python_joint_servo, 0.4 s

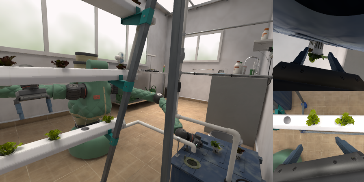R joints 72 103 -51 126 102 -84 11, 509 -577 318, 33 9 -94, 26 -97 0, 110. L joints 84 27 -105 67 14 -70 -76, 1117 282 42, 79 52 -31, -55 83 0, 66. Torso joints 129. Camera 1262 -688 549, -66 74 -16, 74 67 5
right.servo_j([1.249, 1.799, -0.889, 2.201, 1.779, -1.474, 0.190])
right.gripper.move(0.110)
left.servo_j([1.463, 0.470, -1.831, 1.172, 0.251, -1.218, -1.325])
left.gripper.move(0.066)
torso.move(0.129)

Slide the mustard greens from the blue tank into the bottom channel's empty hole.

left.servo_j([1.459, 0.461, -1.829, 1.144, 0.252, -1.200, -1.330])
